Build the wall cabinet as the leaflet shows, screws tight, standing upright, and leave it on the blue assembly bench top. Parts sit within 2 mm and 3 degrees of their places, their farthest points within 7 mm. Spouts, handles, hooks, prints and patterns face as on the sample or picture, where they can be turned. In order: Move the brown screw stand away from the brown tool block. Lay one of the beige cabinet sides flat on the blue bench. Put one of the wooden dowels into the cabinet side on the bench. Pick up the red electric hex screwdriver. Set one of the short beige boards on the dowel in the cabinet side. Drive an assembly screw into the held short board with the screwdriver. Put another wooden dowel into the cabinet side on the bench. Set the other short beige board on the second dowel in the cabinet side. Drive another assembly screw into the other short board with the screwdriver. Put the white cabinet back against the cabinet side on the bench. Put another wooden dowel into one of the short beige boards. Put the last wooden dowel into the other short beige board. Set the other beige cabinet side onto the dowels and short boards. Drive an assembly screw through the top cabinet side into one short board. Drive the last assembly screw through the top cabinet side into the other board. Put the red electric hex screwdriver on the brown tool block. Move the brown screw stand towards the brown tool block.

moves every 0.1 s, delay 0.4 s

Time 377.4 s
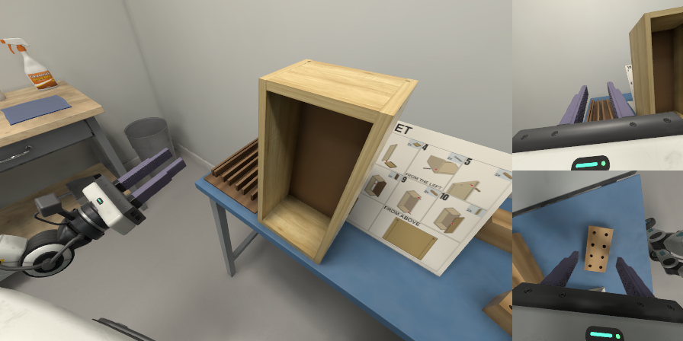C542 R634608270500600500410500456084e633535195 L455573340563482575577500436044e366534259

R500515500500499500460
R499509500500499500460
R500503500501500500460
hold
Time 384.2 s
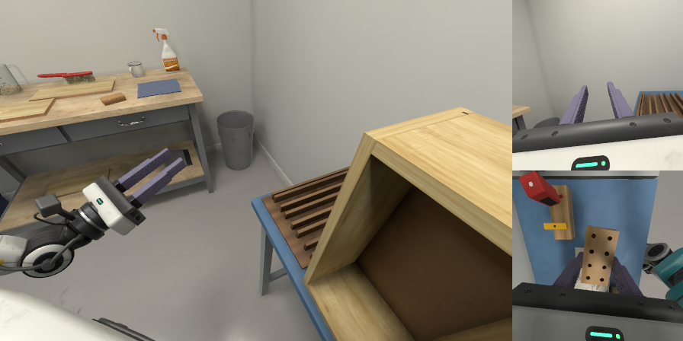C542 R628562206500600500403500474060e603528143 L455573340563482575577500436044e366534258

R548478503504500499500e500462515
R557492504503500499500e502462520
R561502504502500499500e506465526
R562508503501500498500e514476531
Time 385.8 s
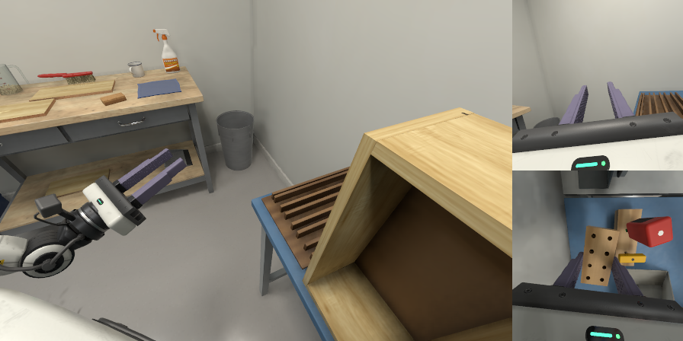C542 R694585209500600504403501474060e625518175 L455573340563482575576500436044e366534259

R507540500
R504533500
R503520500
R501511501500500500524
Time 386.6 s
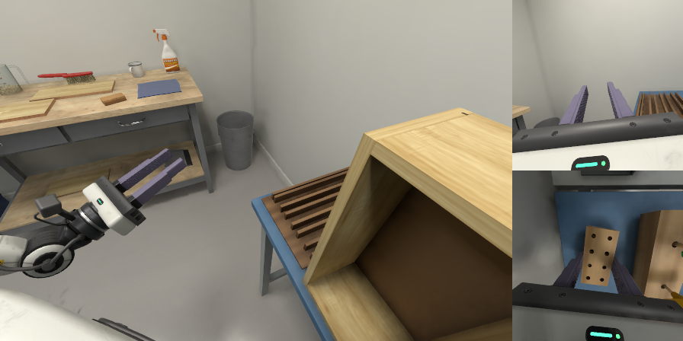C542 R702622209500600500403500474060e631544186 L455573340563482575577500436044e366534259

hold
hold
hold
hold
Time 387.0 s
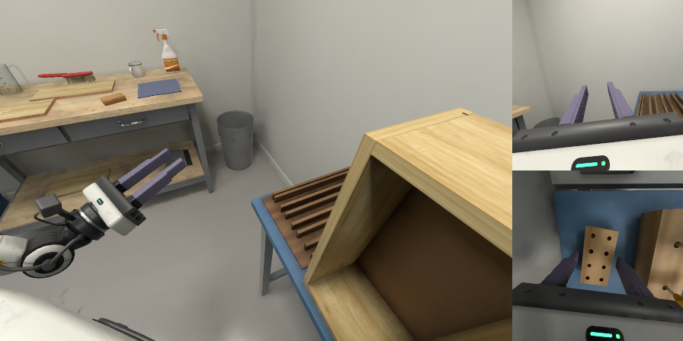C542 R702622209500600500403500474084e631545186 L455573340563482575577500436044e366534259

hold
R501498500
R501489500
R499477500
R498458499
R496445498
R493440497
R490444496e494477488
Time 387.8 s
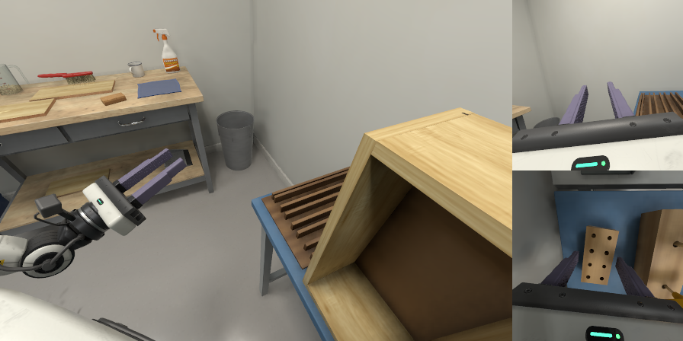C542 R702620209500600500403500474084e631544186 L455573340563482575577500436044e366534259

R490457496e496484491
R493473497e497492495
R497488499
hold
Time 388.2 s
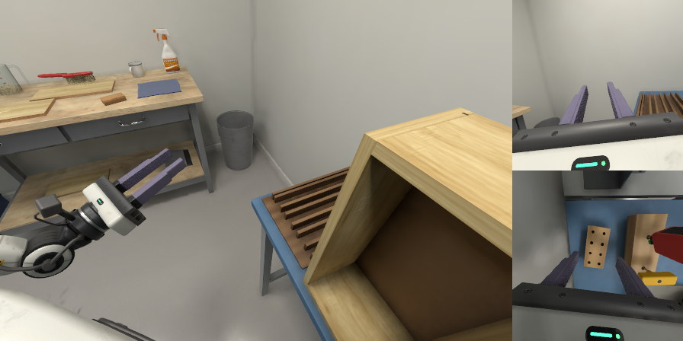C542 R701598208500600500403500474084e630534182 L455573340563482575577500436044e366534259

hold
hold
hold
R500500500
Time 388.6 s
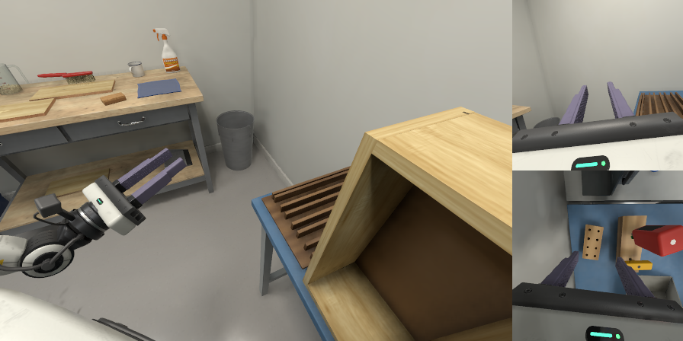C542 R698584207500600500403500474084e629529179 L455573340563482575577500436044e366534258

hold
hold
hold
hold
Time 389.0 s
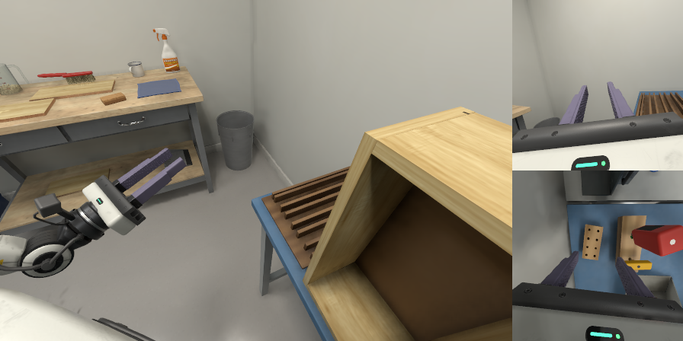C542 R698584207500600500403500474084e629529179 L455572340563482575577500436044e366534258

hold
hold
hold
hold
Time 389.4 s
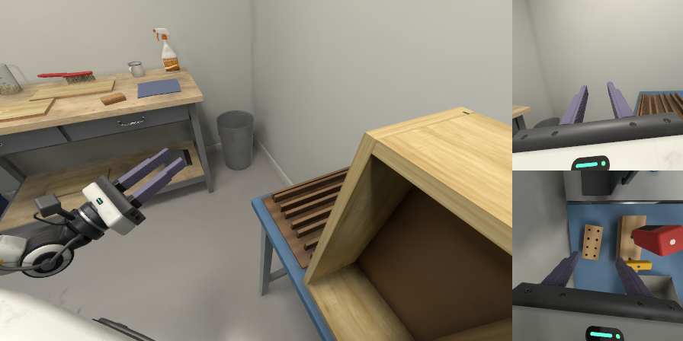C542 R698584207500600500403500474084e629529179 L455572340563482575577500436044e366534258

done
